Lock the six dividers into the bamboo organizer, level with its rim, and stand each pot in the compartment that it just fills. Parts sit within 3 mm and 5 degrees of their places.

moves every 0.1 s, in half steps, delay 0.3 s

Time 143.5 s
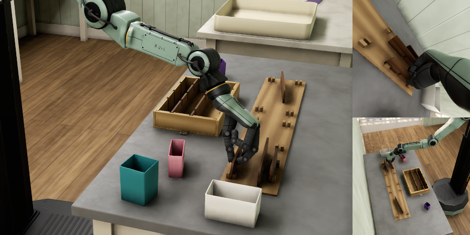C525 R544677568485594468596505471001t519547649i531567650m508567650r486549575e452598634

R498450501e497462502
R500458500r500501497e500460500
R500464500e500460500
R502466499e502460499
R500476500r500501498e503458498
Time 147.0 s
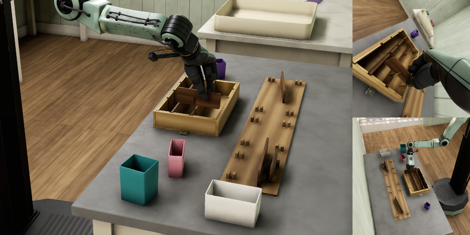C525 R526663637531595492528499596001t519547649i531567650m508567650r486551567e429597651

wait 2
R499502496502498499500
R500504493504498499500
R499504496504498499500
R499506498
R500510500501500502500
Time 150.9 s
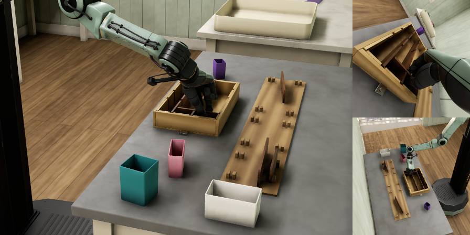C525 R526678636534594494526497596002t519547649i530567650m508567650r486552567e433595648

R500500500t500500501i500499500m500499500r500499500
Rt500499500i500501500m500501500
Ri500501500
R499500498t500500499i500501500m500501500
Rt500499500i500501500m500501500
Rt500495500i500505500m500505500r500500501
Rt500492500i500508500m500508500r500498506
Ri500506500m500506500r500497508
Rt500496500i500502500m500502500r500497508
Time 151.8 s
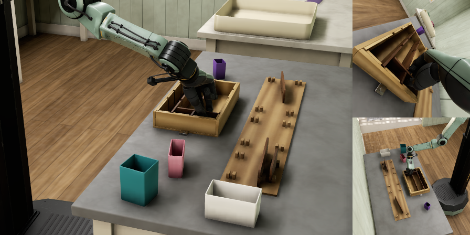C525 R526678636534594494526497596007t519544649i531570650m508570650r486551567e433595648

Ri500499500r500499506
R500492500r500500504
R500480500r500501503
R500464500
R500454500
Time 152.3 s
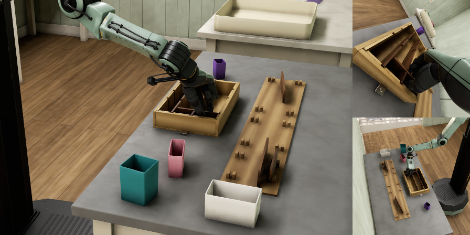C525 R526678636534594494526497596018t519538649i531575650m508575650r486548578e432596648

R500460500
R500474500
R500488500
hold
hold
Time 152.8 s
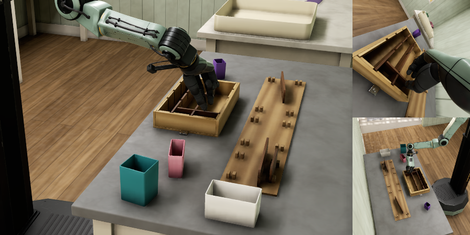C525 R526668636534594494526497596019t519538649i531575650m508575650r486549579e430597650

hold
B501500500
B507500500
B519500500
B532500500
B542500500
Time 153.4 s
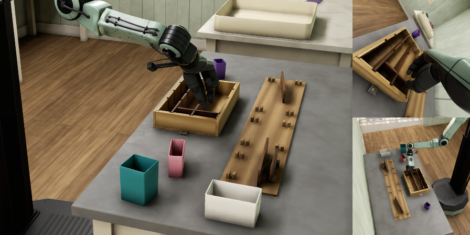C525 R526667635534594494526497596019t519538649i531575650m508575650r486549579e431597650

B549500500
B552500500
B550500500
B544500500
B534500501
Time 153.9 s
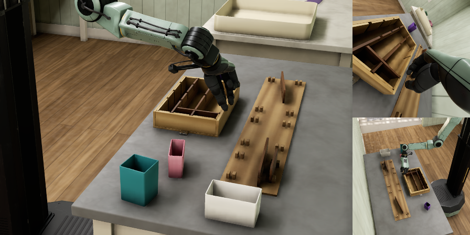C525 R547668631534594494526497596019t519538649i531575650m508575650r486549579e453597645

B522500501
hold
hold
hold
hold
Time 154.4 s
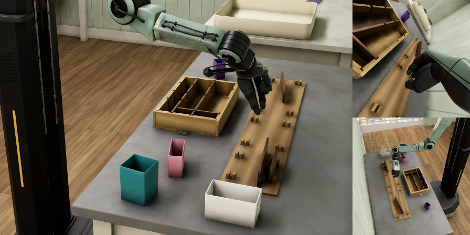C525 R566668628534594494526497596019t519538649i531575650m508575650r486549579e469597642

hold
hold
hold
hold
hold
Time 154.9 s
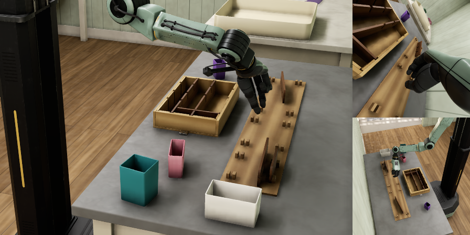C525 R565668628534594494526497596019t519538649i531575650m508575650r486549579e469597642

hold
R502500492501508504500t500499500i500501500m500501500
R502498482502518506500t500496500i500504500m500504500
R505492468500532507500t500496500
R507490455500544507500
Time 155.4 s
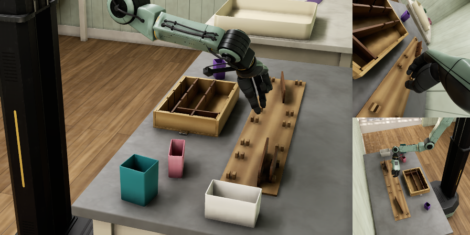C525 R565667628534594494527497596019t519538649i531575650m508575650r486549579e469597642

R510490446503550501500
R514492441503554491500
R514494441503554483500
R514494441504552481500
R509492441507552486500
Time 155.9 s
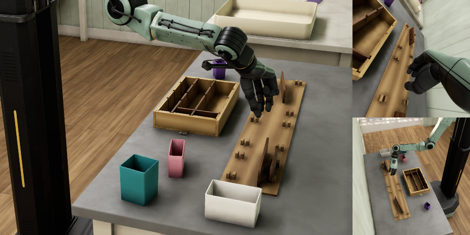C525 R567665616526595485560496580026t519533649i531579650m508579650r486549579e465598643

R507492441513552491500
R504494447521550499500
R499496455528546506500
R496496462532540512500
R496496469537536516500
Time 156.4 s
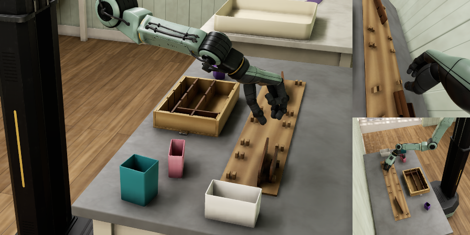C525 R570664599527594481590482540027t519533649i531579650m508579650r486549580e460600643

R494498473541532516500
R495500474542532513500
R496502476543532510500
R497506478539530508500
R498512482528522506500
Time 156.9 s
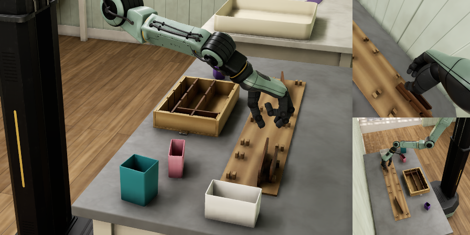C525 R568663591512599509599488499027t519533649i531579650m508579650r486549579e466596635

R500516488516514502500
R500516493
R499512498500502500500
R500506500
hold
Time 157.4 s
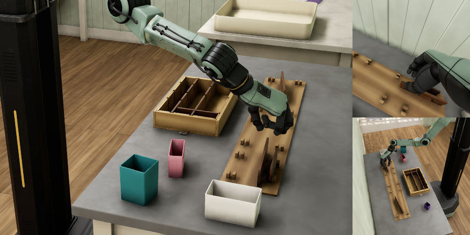C525 R567666587511594533597497476027t519533649i531579650m508579650r486549580e470592628

hold
hold
hold
R498514501t500505500i500496500m500496500
R498528501499502498500t500507500i500495500m500494500
R500538500i500494500
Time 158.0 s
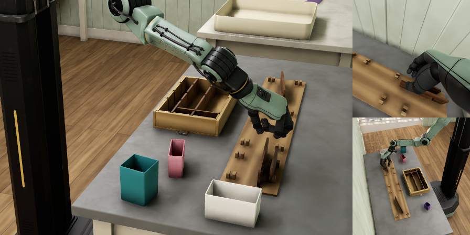C525 R567667587511594532597497476027t519533649i531579650m508579650r486549579e470592628

R500542500500500500500t500506500i500494500m500494500
R500534500t500505500i500494500m500494500
R500524500t500505500i500494500m500494500
Rt500505500i500494500m500494500
R500502500t500505500i500494500m500494500
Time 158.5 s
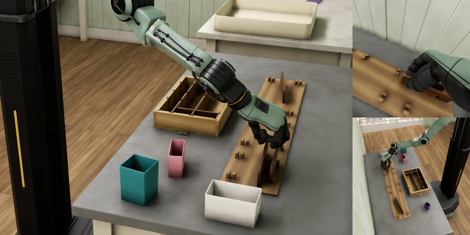C525 R567677588512594533597497475010t519542649i531571650m508571650r486549580e473590625

Rt500503499i500498499m500498499
Rt501510496i499496498m499497497r500500498
Rt502517494i498494497m499494496r500500496
Rt502518493i498492497m499493496
Rt502517494m500492496r500500497
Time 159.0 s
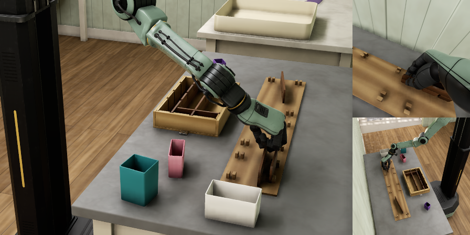C525 R567678588512594532597496475003t519545649i531566650m508566650r486549579e474589625

Rr500500497
R500496500i498491497r500500497
R500486500r500501497
R500472500r500501497
R500446500
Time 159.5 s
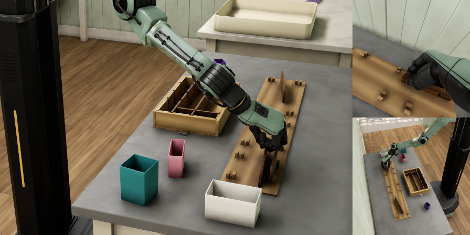C525 R567678588512594532597496475001t519546648i531566650m509566650r486549574e473590625

R501428504500502500500r500501497
R503438522500512500500
R504460543500524500500
R502474558500532500500r500501498
R500482562500536500500
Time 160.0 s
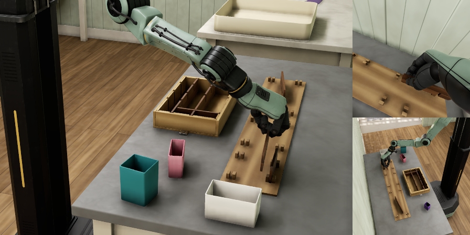C525 R568664589513594531596496471001t519546648i531566650m509566650r486550569e467595632

R498490563498536501500
R496492563498536501500
R493494559500534500500
R491496559500534500500
R489496560500534500500
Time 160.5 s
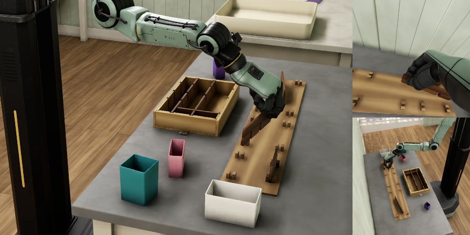C525 R568659605522595524581496441001t519546648i531566650m509566650r486551567e454602650

R486498559500532500500
R483498559499532503500
R483498559499534503500
R478500562500536500500
R473502565500538500500
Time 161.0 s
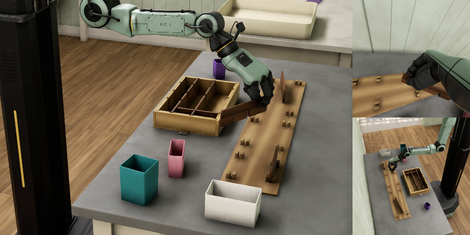C525 R564658621528595515558496419001t519546648i531566650m509566650r486551567e445605659

R471502569499538503500
R464502576501542504500
R458504582502546503500
R453508588502550503500
R445510591501552504500
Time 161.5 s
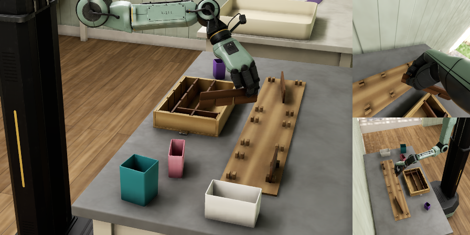C525 R556658639531595503524495403001t519546648i531566650m509566650r486551567e441605662

R448510582502546506500
R456512567503538505500
R467514548503528505500
R478514531503518505500
R488514518
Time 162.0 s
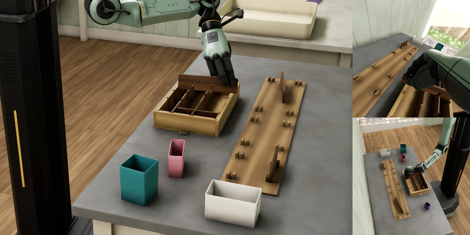C525 R543659661530595489480495402001t519546648i531566650m509566650r486551567e448604667

R495514508502502503500
hold
hold
hold
R500500500501500502500
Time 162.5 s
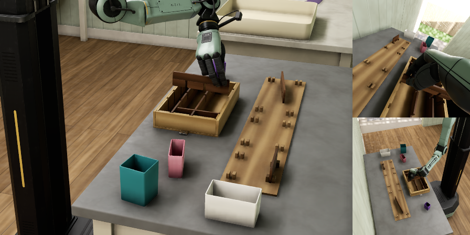C525 R540663666527595487472495404001t519546648i531566650m509566650r486551567e450604669

hold
hold
R502506499497504499500
R502512499496506501500
R502514499497504502500
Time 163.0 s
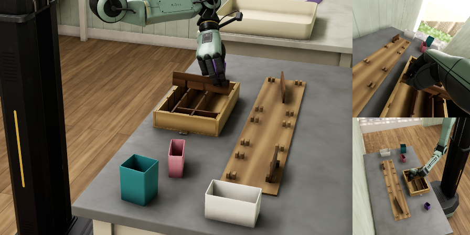C525 R540663666527596488472496404001t519546648i531566650m509566650r486551567e450604669

R500514500
R500516500501500502500
R502514499501500502500
R503510498
R506504498
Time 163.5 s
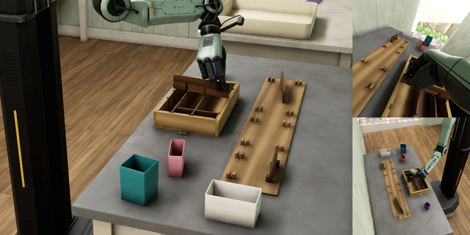C525 R540667665525596485469493405001t519546648i531566650m509566650r486551567e453603670

R503502501499500498500
R498504501499500496500
R497506499498500494500
R498508501498500494500
R498510501
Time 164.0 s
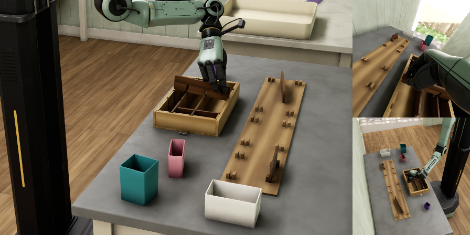C525 R540668665526595485469493405001t519546648i531566650m509566650r486551567e453603670

R500510500
R500506500
R500502500
hold
hold
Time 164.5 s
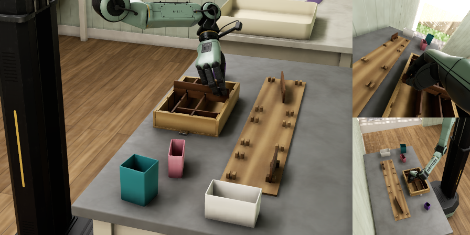C525 R540670665529594484469493405001t519546648i531566650m509566650r486551567e452603670

hold
R500506500
R502512499
R502516499
R501516502t503516495m499492497
R501518502
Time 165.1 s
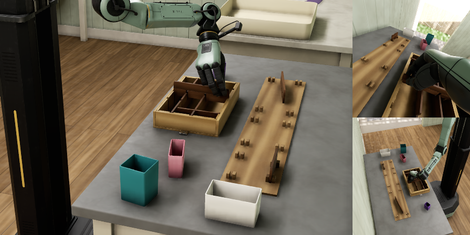C525 R540672665529594484469493405001t519546648i531566650m509566650r486551567e453603670

R502518499
R502518499
R502516499
R500514500
R498510501499500498500
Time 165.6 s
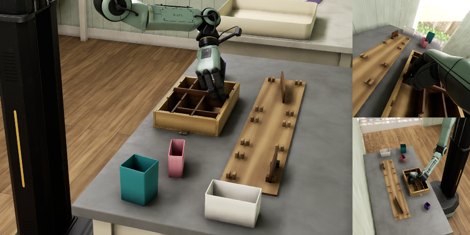C525 R540676665529594484469493405001t519546649i531566650m509566650r486551567e454603671

R498506501
hold
hold
hold
hold
